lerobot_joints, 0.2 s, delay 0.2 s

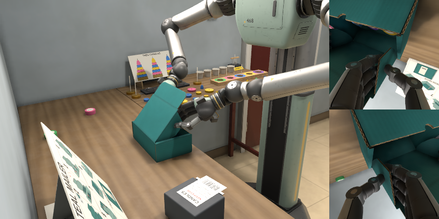R joints 51 62 -104 118 29 -35 -4, 561 -185 126, 84 30 -45, -14 92 36, 0, tips 0 -7 144, 23 8 147, 0 9 147, -23 9 147. L joints 53 44 -93 109 6 -34 0, 589 20 130, 71 -51 -49, 38 85 -36, 0, tips 0 8 145, 23 -8 146, 0 -8 147, -23 -8 147. Torso joints 831. Base. Camera 1156 790 566, -51 -77 -37, -82 57 -5
{"right_j1.pos": 51.4, "right_j2.pos": 61.8, "right_j3.pos": -103.6, "right_j4.pos": 117.8, "right_j5.pos": 28.7, "right_j6.pos": -35.3, "right_j7.pos": -3.8, "right_grip.pos": 0, "right_thumb_x.pos": 0.0, "right_thumb_y.pos": -6.8, "right_thumb_z.pos": 143.7, "right_index_x.pos": 23.0, "right_index_y.pos": 7.7, "right_index_z.pos": 146.8, "right_middle_x.pos": 0.0, "right_middle_y.pos": 8.8, "right_middle_z.pos": 146.5, "right_ring_x.pos": -23.0, "right_ring_y.pos": 9.4, "right_ring_z.pos": 147.4, "left_j1.pos": 52.5, "left_j2.pos": 43.6, "left_j3.pos": -92.8, "left_j4.pos": 109.0, "left_j5.pos": 6.4, "left_j6.pos": -34.2, "left_j7.pos": 0.1, "left_grip.pos": 0, "left_thumb_x.pos": 0.0, "left_thumb_y.pos": 8.2, "left_thumb_z.pos": 144.7, "left_index_x.pos": 23.0, "left_index_y.pos": -8.1, "left_index_z.pos": 146.2, "left_middle_x.pos": 0.0, "left_middle_y.pos": -7.8, "left_middle_z.pos": 146.6, "left_ring_x.pos": -23.0, "left_ring_y.pos": -7.7, "left_ring_z.pos": 147.1, "t1.pos": 831.0, "forward.pos": 0.0, "left.pos": 0.0, "turn_left.pos": 0.0}

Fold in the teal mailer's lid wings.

{"right_j1.pos": 51.6, "right_j2.pos": 61.8, "right_j3.pos": -103.6, "right_j4.pos": 117.6, "right_j5.pos": 28.3, "right_j6.pos": -35.0, "right_j7.pos": -3.5, "right_grip.pos": 0, "right_thumb_x.pos": 0.0, "right_thumb_y.pos": 4.5, "right_thumb_z.pos": 138.6, "right_index_x.pos": 23.0, "right_index_y.pos": -1.4, "right_index_z.pos": 142.5, "right_middle_x.pos": 0.0, "right_middle_y.pos": -2.0, "right_middle_z.pos": 141.6, "right_ring_x.pos": -23.0, "right_ring_y.pos": -4.4, "right_ring_z.pos": 141.6, "left_j1.pos": 51.1, "left_j2.pos": 43.6, "left_j3.pos": -93.7, "left_j4.pos": 108.1, "left_j5.pos": 10.7, "left_j6.pos": -32.1, "left_j7.pos": -3.4, "left_grip.pos": 0, "left_thumb_x.pos": 0.0, "left_thumb_y.pos": -6.9, "left_thumb_z.pos": 137.6, "left_index_x.pos": 23.0, "left_index_y.pos": 0.3, "left_index_z.pos": 142.6, "left_middle_x.pos": 0.0, "left_middle_y.pos": 1.4, "left_middle_z.pos": 142.5, "left_ring_x.pos": -23.0, "left_ring_y.pos": 2.4, "left_ring_z.pos": 142.7, "t1.pos": 830.9, "forward.pos": 0.0, "left.pos": -0.1, "turn_left.pos": 0.0}
